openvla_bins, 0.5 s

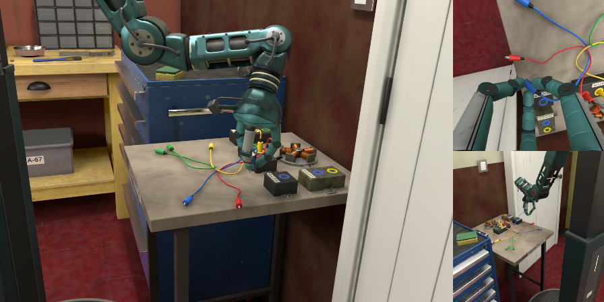R 55 19 924, -8 88 46, 37 -41 84, 14, tips 0 -15 153, 13 8 153, -13 8 153. Base. Camera 1246, 3 -93 -36

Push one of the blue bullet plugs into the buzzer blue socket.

157 151 135 186 157 100 0 128 128 128 128 128 128 129 128 127 128 128 128
